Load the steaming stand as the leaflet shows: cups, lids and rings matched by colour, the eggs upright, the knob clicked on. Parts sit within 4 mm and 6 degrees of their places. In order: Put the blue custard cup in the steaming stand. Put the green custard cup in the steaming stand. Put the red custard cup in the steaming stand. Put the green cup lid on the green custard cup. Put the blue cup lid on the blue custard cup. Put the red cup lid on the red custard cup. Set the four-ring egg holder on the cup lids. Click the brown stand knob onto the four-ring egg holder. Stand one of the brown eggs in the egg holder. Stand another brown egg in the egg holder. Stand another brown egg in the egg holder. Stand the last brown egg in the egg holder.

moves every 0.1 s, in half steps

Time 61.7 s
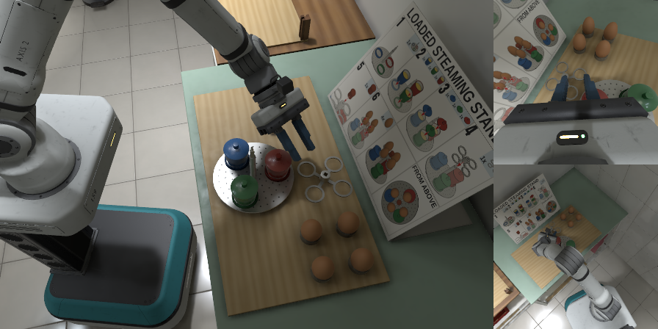C559 R524670358547564439420500439031e441560377

R552514495502540503500
R547528495504540502500
R540542495503538501500
R525548498503530501500
R512544500500520500500
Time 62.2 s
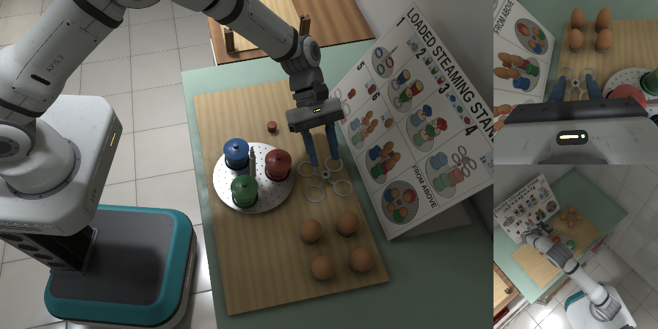C559 R535678358522566429405499469039e456576380

R503526501500510500500
hold
R500500500
hold
hold
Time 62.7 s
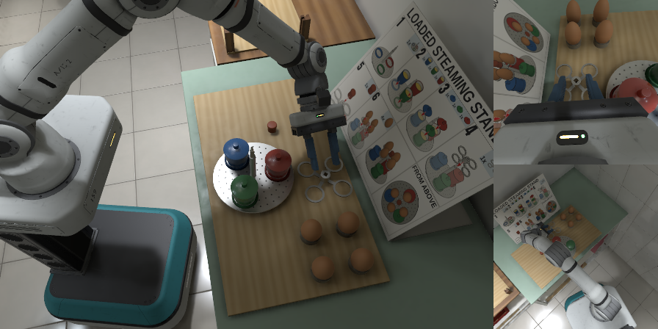C559 R535682358519566428404499474039e458580381

hold
hold
R502518492
R503538483
R504542481
R503528486501500497500
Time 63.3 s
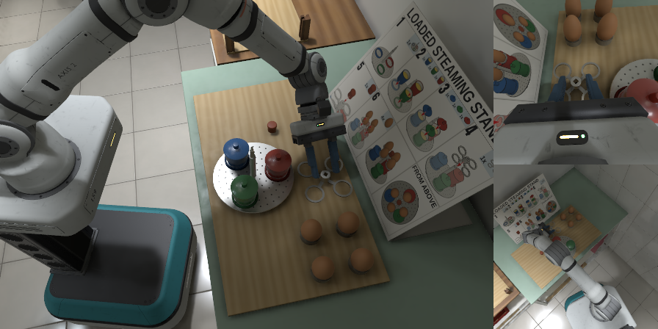C559 R536688355519566428404499474039e461583380

R500512493
R501504497
R500500500
R500500500500500500475
hold
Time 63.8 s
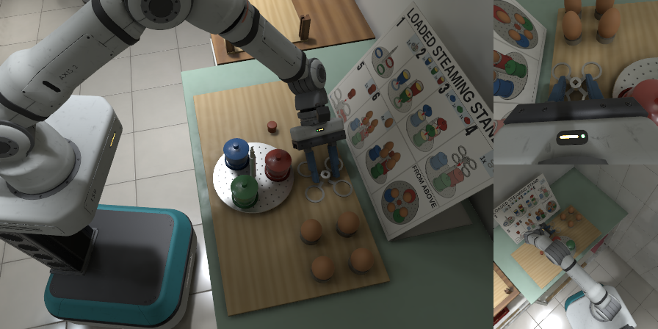C559 R536689354520566428404500474039e461584380

hold
hold
hold
hold
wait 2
R500476500500498500490
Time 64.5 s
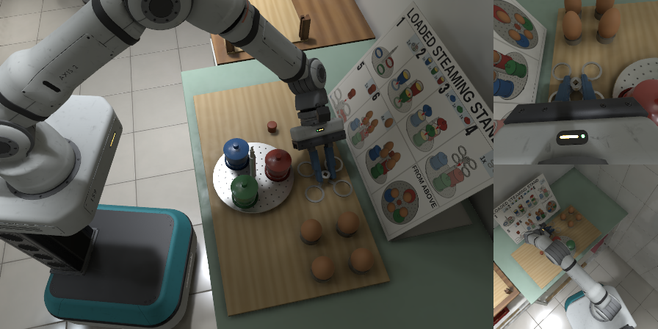C559 R536689354520566428404500474021e461584380

R500450500500494500500
R498420501500484500500
R497404502500476500500
R491394504500468500500
R478398503500466500500
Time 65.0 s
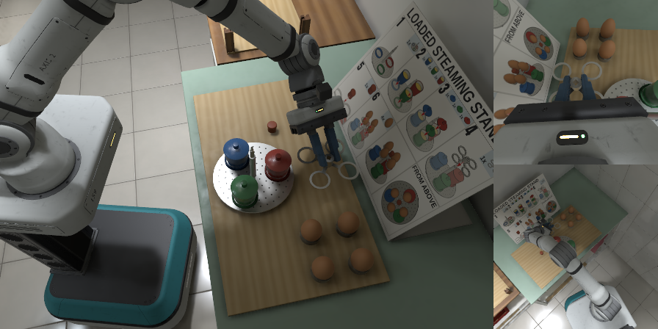C559 R536670354531566432409500458021e450568377

R462408504498464501500
R446422505498464501500
R430442505500464500500
R417460504501464502500
R408478505501464502500
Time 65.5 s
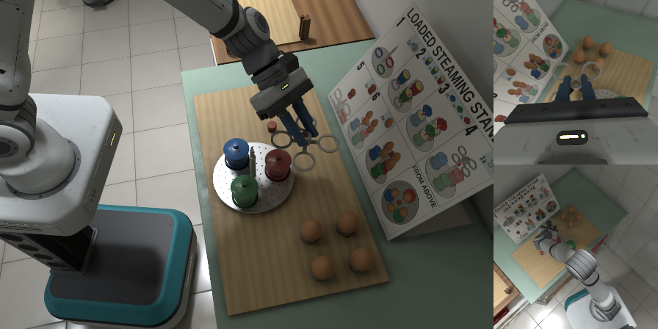C559 R520652355552566446428500431021e425548371

R403492506500466500500
R405506507500470500500
R413516506500474500500
R438524504501480502500
R465526501501488502500
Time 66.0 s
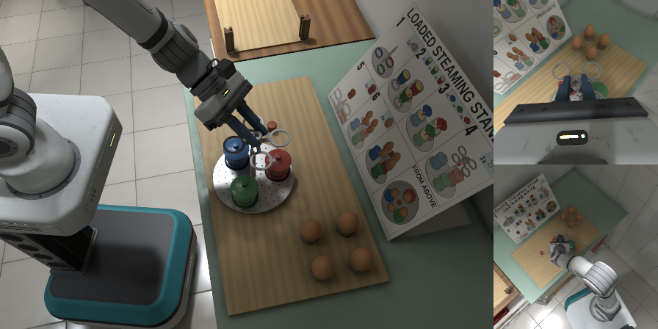C559 R498653357564567462449500414021e407539366

R486518500
hold
hold
hold
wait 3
R500502500
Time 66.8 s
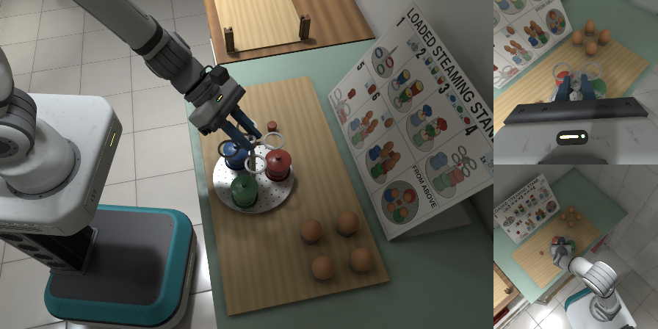C559 R496656357564567463450500413021e407539366

R502506499
R502510499
R501510502
R500510500
R500510500500498500500
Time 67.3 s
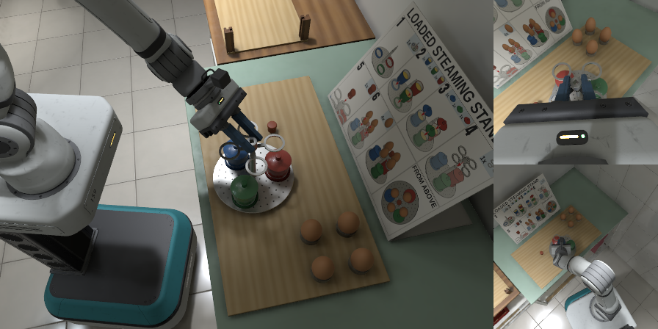C559 R496658357564567463450500413021e410540366

R500510500
R500510500
R500510500
R500510500
R500510500
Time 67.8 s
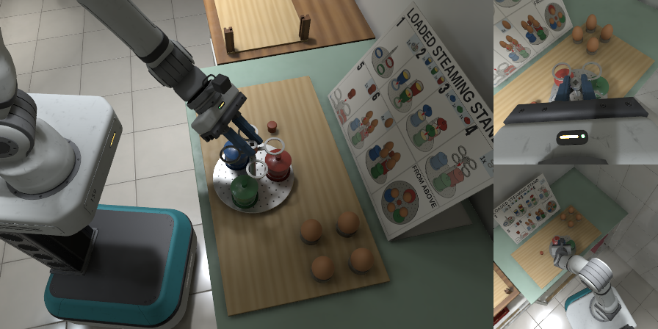C559 R496661357565567463451500413021e412541367

R498510501
R500510500
R500512500
R500510500
R500510500
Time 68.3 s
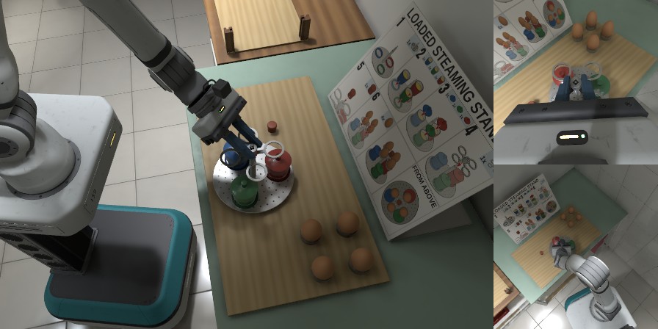C559 R496664357565567463451500413021e415542368

R500510500
R500510500
R500508500
hold
hold
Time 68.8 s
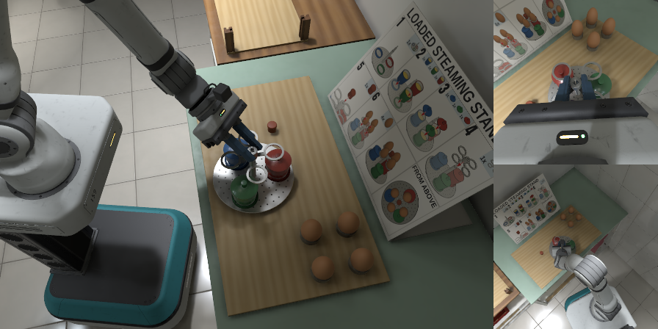C559 R496666357565567463451500413021e418543368

hold
R500500500500500500517
hold
hold
hold
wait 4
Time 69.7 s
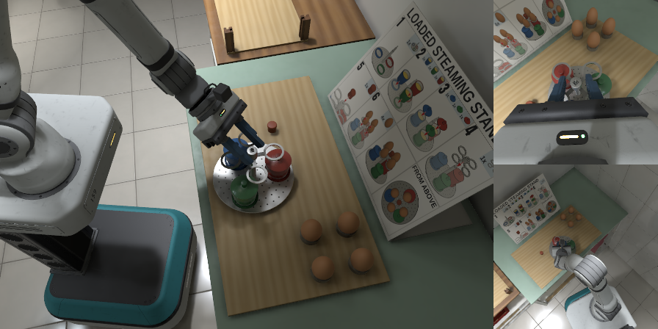C559 R496666357565567463451500413038e418544368

R500476500
R499450503
R503424515500498500500
R506420532
R515454559500496500500
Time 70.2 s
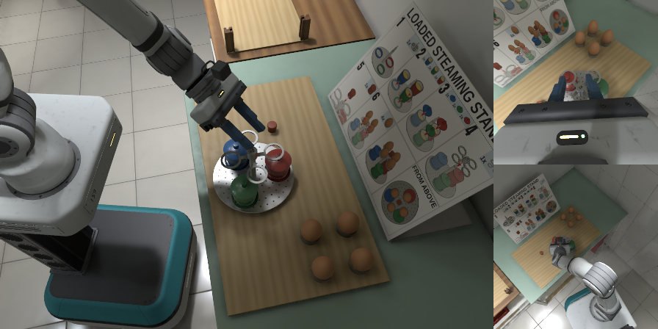C559 R497653360565567464451500413038e405539366

R522502581500496500503
R525546586500494500500
R522568581500494500500
R520576575
R519578573500496500500
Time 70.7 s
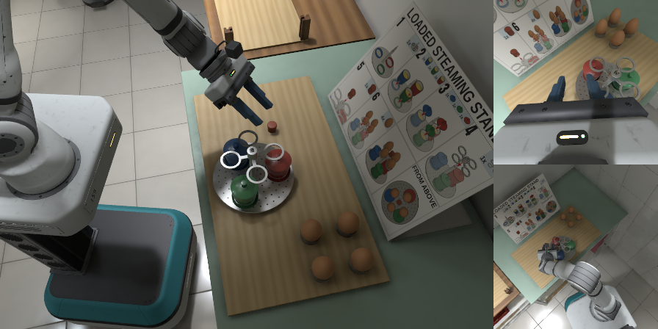C559 R502663381566567466455500411041e418545378

R517580566500494500500
R513578556
R511564538
R504546521500498500500
R501522509
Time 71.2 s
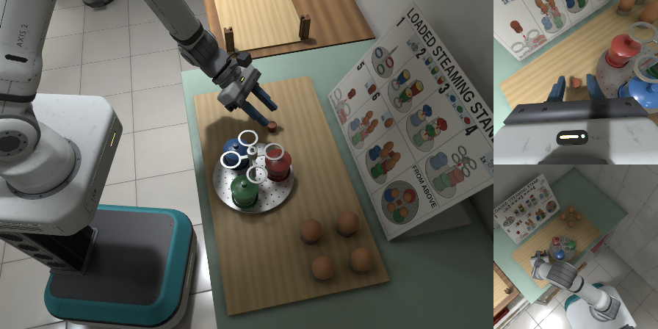C559 R505681393567567468457499410041e432557391

hold
hold
hold
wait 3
R508518495
R514536493
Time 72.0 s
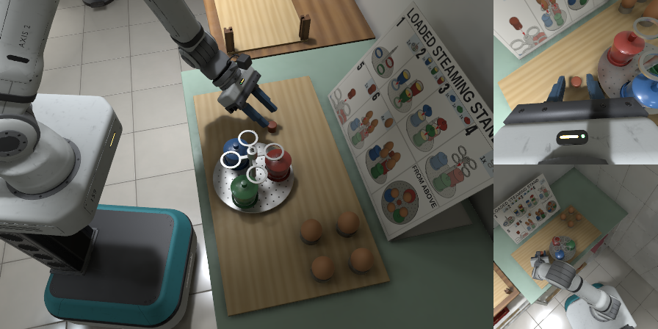C559 R506682393567567468458499409041e433559392

R516540492
R511528495
hold
R502504499
hold
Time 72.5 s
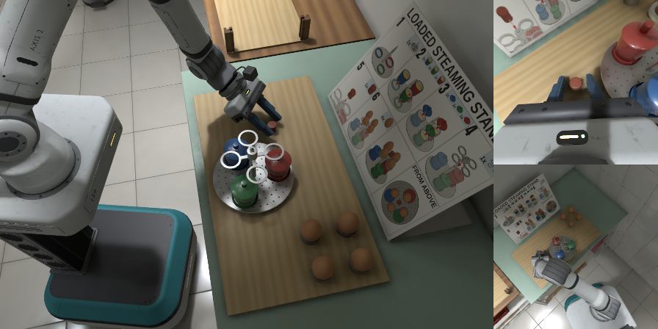C559 R508689392567567468458499409041e438563393

R500500500500500500474
hold
hold
hold
hold
hold
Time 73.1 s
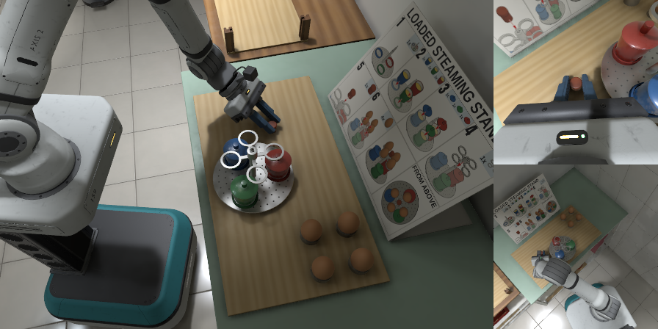C559 R508689392567567468458499409024e438563393

hold
hold
R499478498
R497454495500502500500
R493430486500504500500
R490418473500506500500
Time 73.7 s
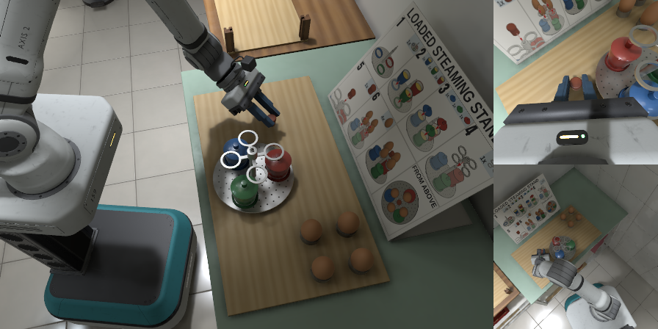C559 R507678390567567467456499410024e433558390

R485416455500508500500
R478422440500510500500
R477428432500512500500
R475432428500512500500
R472436425500510500500
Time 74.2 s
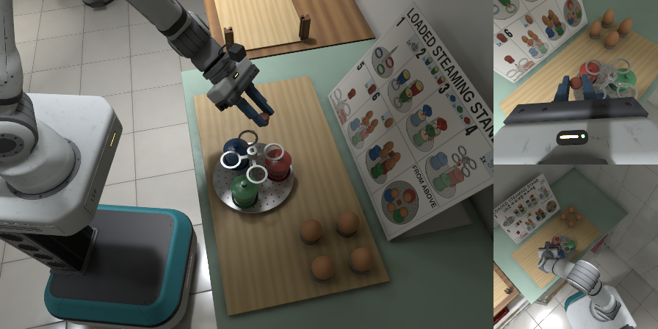C559 R502659374564567462449500414024e417544376

R471442423500510500500
R472458420498510501500
R473478427498508501500
R483506452499506498500
R492522477
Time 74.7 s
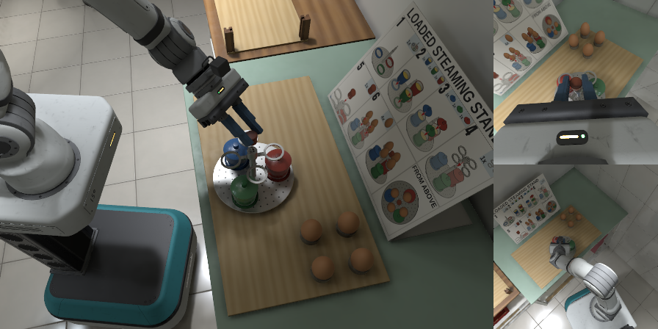C559 R496653357561567457443500418024e406539367

R498522494
hold
hold
hold
hold
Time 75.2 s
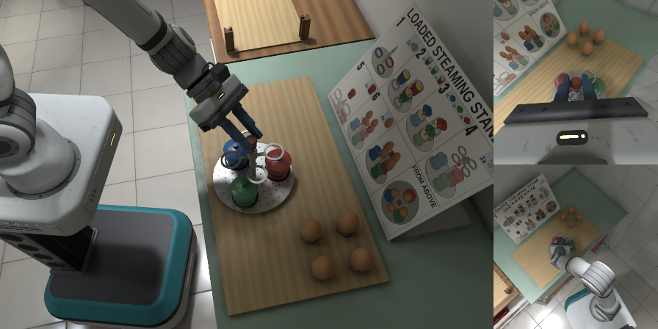C559 R496655357561566457443500418024e408540367

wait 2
R500502500
R501506502
R501510502
R501510502
R500510500
